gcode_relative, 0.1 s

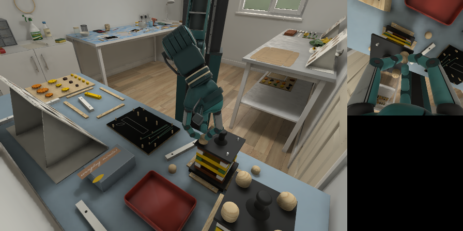R 507 80 169, -5 11 -99, -53 -85 -6, 16, tips 0 -16 153, 14 8 153, -14 8 152. Base. Camera 900 75 501, -80 -17 -58, -23 97 3

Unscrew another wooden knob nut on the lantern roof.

G91 G1 X0.0 Y-0.1 Z-0.5 A-0.6 B1.3 C-10.8 S16.2
M100 (middle) 1.9 -0.8 -0.2
